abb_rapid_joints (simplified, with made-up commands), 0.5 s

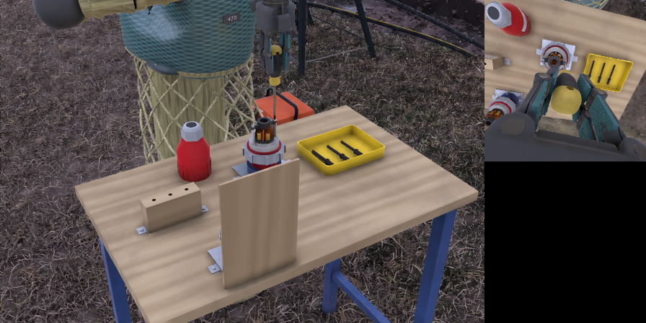R joints 107 47 89 118 -74 -94 -99, 616 -136 318, -1 1 -100, 18 98 1, 31. Torso joints 728. Base. Camera 1723 -943 913, -71 45 -54, 55 84 -2
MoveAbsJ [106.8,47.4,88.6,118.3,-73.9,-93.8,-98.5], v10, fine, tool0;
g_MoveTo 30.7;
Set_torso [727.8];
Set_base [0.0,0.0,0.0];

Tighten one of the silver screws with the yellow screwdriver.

MoveAbsJ [110.6,47.4,83.7,118.6,-73.0,-90.2,-39.8], v40, fine, tool0;
g_MoveTo 21.5;
